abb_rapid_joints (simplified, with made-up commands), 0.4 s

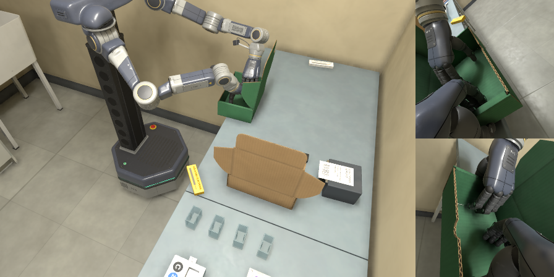R joints 21 66 -69 62 72 -61 -23, 611 -36 898, 1 -1 -100, 56 83 0, 69, tips 15 4 124, 21 87 126, 4 89 125, -12 89 122, -28 91 108. L joints 16 68 -55 44 78 -84 -67, 603 98 900, -2 11 -99, -6 99 11, 24, tips 15 -29 124, 21 -68 124, 4 -69 124, -12 -70 121, -28 -67 109. Torso joints 575. Base. Camera 879 -1023 1783, -26 61 -74, 92 39 0
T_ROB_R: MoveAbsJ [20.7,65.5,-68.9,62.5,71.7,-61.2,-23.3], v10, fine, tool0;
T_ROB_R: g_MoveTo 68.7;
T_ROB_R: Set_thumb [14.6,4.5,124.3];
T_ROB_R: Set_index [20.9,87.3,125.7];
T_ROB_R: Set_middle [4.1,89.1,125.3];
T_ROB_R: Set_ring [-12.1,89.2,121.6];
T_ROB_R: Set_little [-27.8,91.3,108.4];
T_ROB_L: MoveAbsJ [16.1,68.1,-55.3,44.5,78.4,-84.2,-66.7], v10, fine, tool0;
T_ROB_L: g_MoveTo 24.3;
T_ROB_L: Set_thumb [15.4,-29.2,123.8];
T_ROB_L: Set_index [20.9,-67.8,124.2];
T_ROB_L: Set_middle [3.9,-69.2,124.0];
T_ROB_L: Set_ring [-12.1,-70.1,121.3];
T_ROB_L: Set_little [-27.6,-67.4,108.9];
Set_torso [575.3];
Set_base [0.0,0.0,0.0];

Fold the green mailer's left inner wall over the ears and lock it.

T_ROB_R: MoveAbsJ [19.1,65.5,-70.1,59.5,71.6,-62.7,-23.5], v30, fine, tool0;
T_ROB_R: g_MoveTo 71.9;
T_ROB_R: Set_thumb [14.7,4.5,124.3];
T_ROB_R: Set_index [21.3,92.7,125.2];
T_ROB_R: Set_middle [4.7,90.8,128.2];
T_ROB_R: Set_ring [-12.1,89.4,121.6];
T_ROB_R: Set_little [-27.7,91.5,108.9];
T_ROB_L: MoveAbsJ [19.4,64.1,-49.2,43.2,84.6,-83.4,-74.9], v80, fine, tool0;
T_ROB_L: g_MoveTo 0.0;
T_ROB_L: Set_thumb [19.5,-68.8,105.0];
T_ROB_L: Set_index [20.2,-46.6,117.6];
T_ROB_L: Set_middle [4.4,-57.1,120.9];
T_ROB_L: Set_ring [-12.1,-61.2,119.5];
T_ROB_L: Set_little [-27.6,-65.9,108.9];
